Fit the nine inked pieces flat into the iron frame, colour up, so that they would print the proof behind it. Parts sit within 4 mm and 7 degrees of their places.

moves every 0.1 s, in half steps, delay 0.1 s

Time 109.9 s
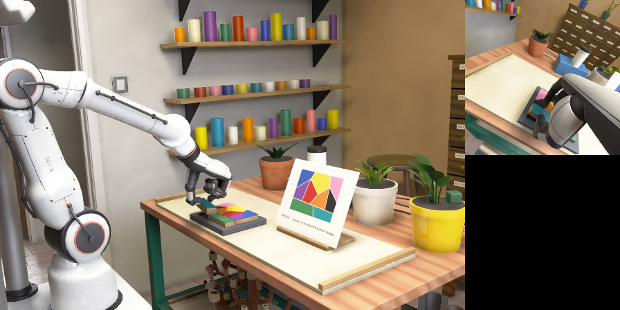C511 R475604590488598518581499559009t524545655i525586657m509564589r485560580l469559572e390507488

R500508500490500494500
R497508505485500489500
R495510507481500488500
R495512507481500488500
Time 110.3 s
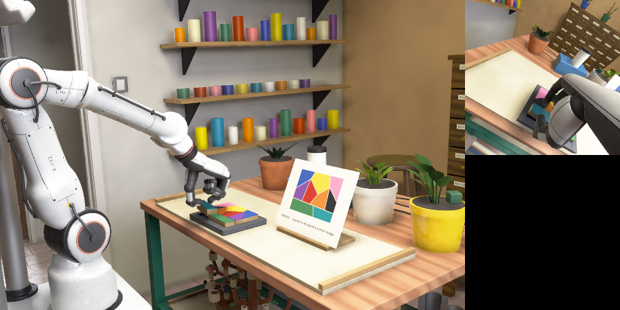C511 R475605590494599508581500558009t524545655i525586657m509564589r485560580l469559572e393506488

R501512504488500490500
R504510501492500493500
R505510497
R505510497
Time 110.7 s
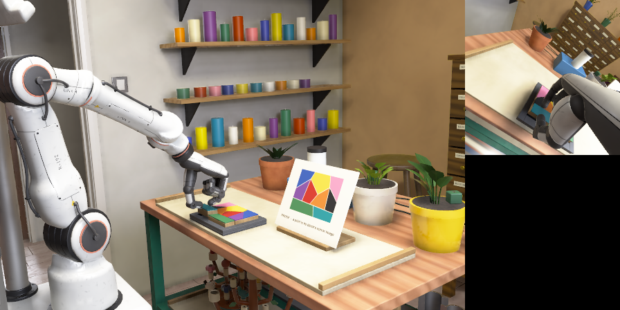C511 R476607590499600501581500558009t524545655i525585657m509564589r485560580l469559572e396505489

R503512497
R502512500
hold
hold
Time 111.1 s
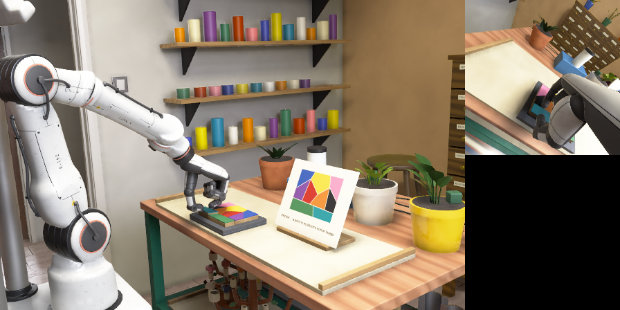C511 R476609590499600501581500558009t524544655i525585657m509564589r485560580l469559572e396505490

hold
Rt500503499i500497499
R500500500t500499500i500499500
R500498500i500501500
R500494500t500498500i500502500
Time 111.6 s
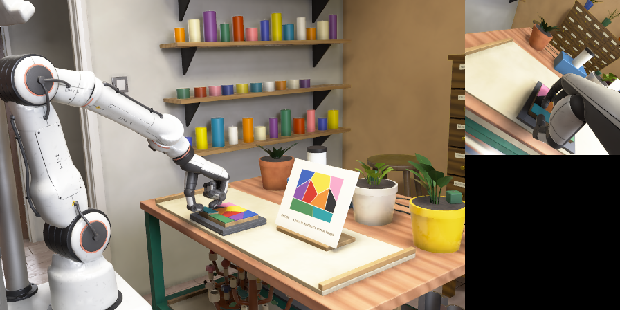C511 R476609590499600501581500558010t524544655i525585657m509564589r485560580l469559572e396505489

R502488498t500497500i500505500m500499502r500499501l500499501
R502480498t500494500i499508500m500499508r500499502l501497504
R506456490t500496500m500497511r500498509l501497508
R519430482t500498500m500498511r500498507l501499505
